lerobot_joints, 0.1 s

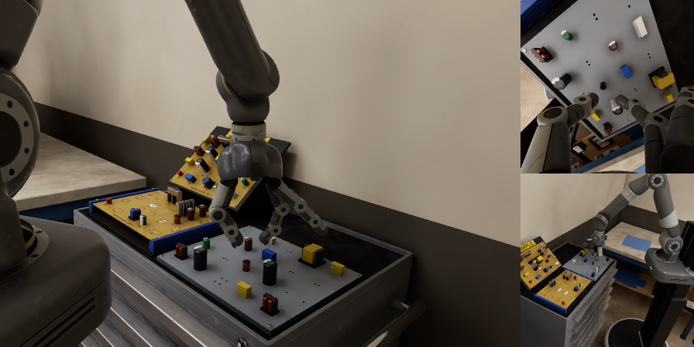R joints -1 24 -20 123 0 37 30, 492 -141 76, 3 -6 -100, 43 -90 7, 28, tips 0 -27 176, 30 122 160, 0 25 178, -30 124 157. Torso joints 899. Base. Camera -177 -329 378, 93 25 -26, 27 -96 5
{"j1.pos": -0.9, "j2.pos": 23.8, "j3.pos": -19.5, "j4.pos": 123.0, "j5.pos": -0.1, "j6.pos": 36.9, "j7.pos": 30.1, "grip.pos": 19, "thumb_x.pos": 0.0, "thumb_y.pos": -27.1, "thumb_z.pos": 176.0, "index_x.pos": 30.3, "index_y.pos": 121.9, "index_z.pos": 159.6, "middle_x.pos": 0.0, "middle_y.pos": 24.7, "middle_z.pos": 177.7, "ring_x.pos": -30.3, "ring_y.pos": 124.5, "ring_z.pos": 156.9, "t1.pos": 898.7, "forward.pos": 0.0, "left.pos": 0.0, "turn_left.pos": 0.0}

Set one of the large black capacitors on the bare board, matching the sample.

{"j1.pos": 5.1, "j2.pos": 23.0, "j3.pos": -18.4, "j4.pos": 124.6, "j5.pos": 0.3, "j6.pos": 35.3, "j7.pos": 21.4, "grip.pos": 19, "thumb_x.pos": 0.0, "thumb_y.pos": -27.4, "thumb_z.pos": 176.1, "index_x.pos": 30.3, "index_y.pos": 125.6, "index_z.pos": 156.0, "middle_x.pos": 0.0, "middle_y.pos": 25.1, "middle_z.pos": 177.6, "ring_x.pos": -30.3, "ring_y.pos": 124.5, "ring_z.pos": 156.8, "t1.pos": 898.7, "forward.pos": 0.1, "left.pos": 0.0, "turn_left.pos": 0.0}
